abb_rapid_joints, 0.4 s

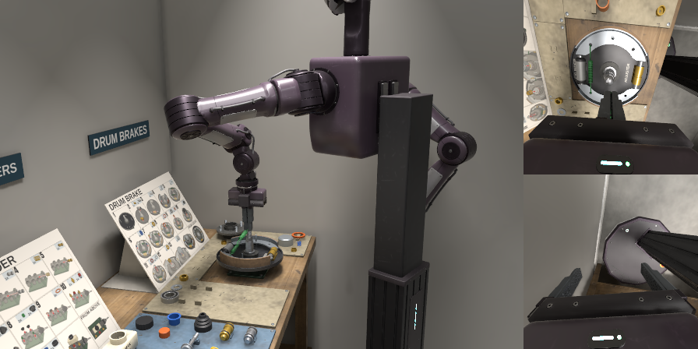R joints -56 1 1 91 0 -35 135, 26 -233 727, 0 -1 -100, -71 71 -1, 110. L joints 75 62 -107 130 -71 -24 94, 290 214 1007, 0 0 -100, -88 -48 0, 2. Torso joints 924. Base. Camera -675 1167 1502, 67 -70 -24, -73 -68 -2
T_ROB_R: MoveAbsJ [-55.9,0.6,0.5,91.4,-0.3,-35.4,135.5], vmax, fine, tool0;
T_ROB_R: g_MoveTo 110.0;
T_ROB_L: MoveAbsJ [75.1,61.6,-106.7,130.0,-70.5,-24.4,93.9], vmax, fine, tool0;
T_ROB_L: g_MoveTo 1.6;
Set_torso [924.0];
Set_base [0.0,0.0,0.0];

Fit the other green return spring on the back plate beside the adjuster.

T_ROB_R: MoveAbsJ [-56.2,0.6,0.5,91.7,-0.2,-35.5,135.4], vmax, fine, tool0;
T_ROB_L: MoveAbsJ [75.6,40.5,-111.5,123.6,-69.2,-26.0,109.2], vmax, fine, tool0;
T_ROB_L: g_MoveTo 0.2;
Set_torso [923.1];
Set_base [-0.1,0.0,0.0];
